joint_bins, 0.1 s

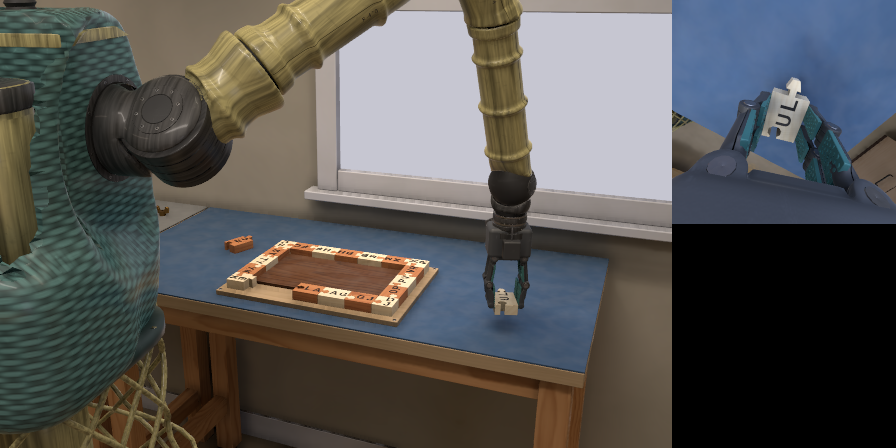R joints 140 40 -26 108 -27 -20 145, 523 -660 68, 0 0 -100, 24 -97 0, 43. Torso joints 717. Base. Camera -841 -752 678, 90 29 -33, 30 -95 -1

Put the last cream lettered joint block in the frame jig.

130 127 131 133 117 129 116 76 129 128 128 128
